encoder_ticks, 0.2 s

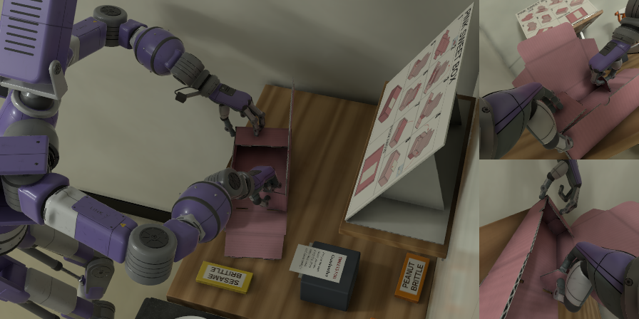R joints 112 44 -102 102 42 -31 20, 599 -79 873, 43 -7 -90, 50 85 17, 0, tips 15 37 105, 19 50 108, 7 46 61, -10 43 56. L joints 87 59 -70 114 43 -36 44, 563 126 916, 26 -28 -92, -85 39 -36, 58, tips 16 -9 124, 25 -81 126, 5 -82 123, -10 -40 66. Torso joints 394. Base. Camera 418 -1266 2304, 6 68 -73, 99 -13 -4
3317,2544,888,3205,2527,1691,2276,0,15,37,105,19,50,108,7,46,61,-10,43,56,3038,2717,1255,3342,2542,1639,2547,58,16,-9,124,25,-81,126,5,-82,123,-10,-40,66,394,0,0,2048

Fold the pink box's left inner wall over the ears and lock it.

3303,2536,881,3188,2527,1706,2273,0,22,59,89,24,30,90,7,45,62,-10,42,56,3123,2686,1181,3271,2758,1627,2337,55,15,-11,124,24,-81,126,7,-83,126,-10,-40,66,393,0,0,2048
